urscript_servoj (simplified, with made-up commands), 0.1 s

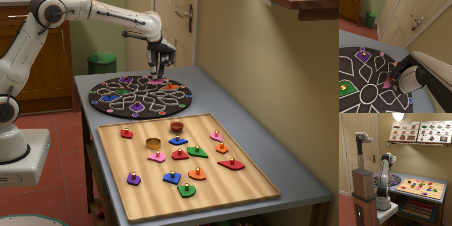R joints -31 28 81 17 52 -68, 610 435 88, 1 -1 -100, 37 93 -1, 5, tips 21 52 177, 34 77 178, 9 79 178, -14 61 79, -31 59 72. Torso joints 360. Base. Camera 508 -1400 789, 8 90 -43, 100 -8 2
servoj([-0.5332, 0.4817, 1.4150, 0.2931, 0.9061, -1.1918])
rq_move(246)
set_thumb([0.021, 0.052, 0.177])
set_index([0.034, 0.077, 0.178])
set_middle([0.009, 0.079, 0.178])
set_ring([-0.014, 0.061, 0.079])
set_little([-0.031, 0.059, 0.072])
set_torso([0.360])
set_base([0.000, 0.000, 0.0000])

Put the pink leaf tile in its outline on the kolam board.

servoj([-0.5539, 0.5685, 1.2870, 0.3237, 1.0895, -1.4487])
rq_move(255)
set_thumb([0.022, 0.058, 0.175])
set_index([0.033, 0.073, 0.177])
set_middle([0.008, 0.075, 0.176])
set_ring([-0.014, 0.062, 0.079])
set_little([-0.030, 0.059, 0.072])
